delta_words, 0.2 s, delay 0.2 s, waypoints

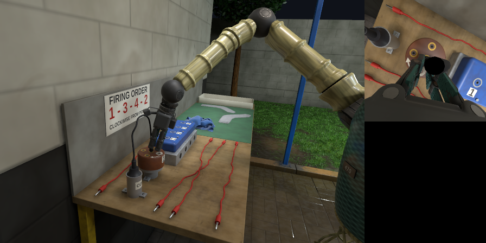R -88 373 841, -26 96 5, 16 -1 99, 15. Camera 520, 2 31 95, 100 -5 0

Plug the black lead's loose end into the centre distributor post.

R right 1 down 28 away 1 tipright 1 close 15
